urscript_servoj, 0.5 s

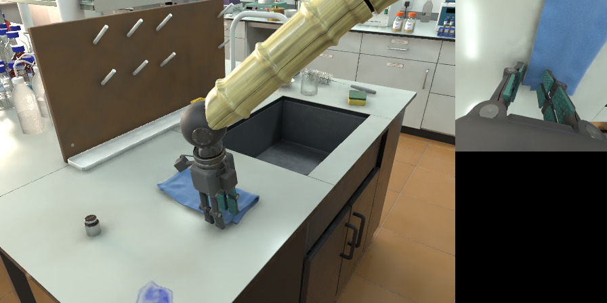R joints 128 1 -11 82 0 -53 38, 838 -360 830, -12 -13 -98, -71 -68 18, 36. Torso joints 520. Camera 898 276 1328, -11 -87 -48, -99 13 -2
servoj([2.2307, 0.0154, -0.1977, 1.4260, 0.0035, -0.9201, 0.6640])
rq_move(173)
set_torso([0.520])

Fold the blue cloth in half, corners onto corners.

servoj([2.2149, 0.0175, -0.1970, 1.4215, 0.0047, -0.9092, 0.6642])
